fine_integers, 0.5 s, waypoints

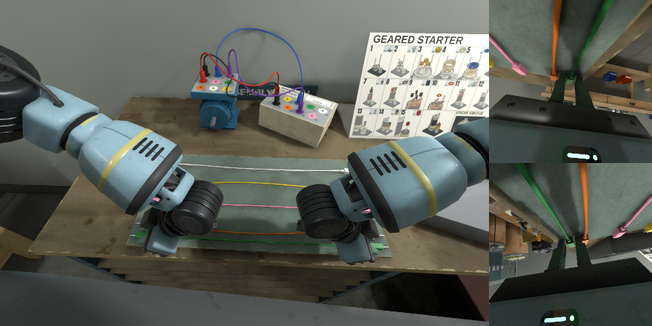R 349 -254 876, 3 -71 -70, 100 3 1, 19. L 324 247 876, -3 70 -71, -100 -4 0, 19. Base. Camera 169 8 1348, 63 6 -77, 9 -100 0
34915,-25372,87563,17214,17703,-7159,1872,32438,24687,87559,-17994,17348,7448,1882,0,0,0

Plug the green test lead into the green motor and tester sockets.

35132,-25553,87963,17414,17782,-6930,0,32655,24506,88159,-18217,17366,7277,0,44,45,-6
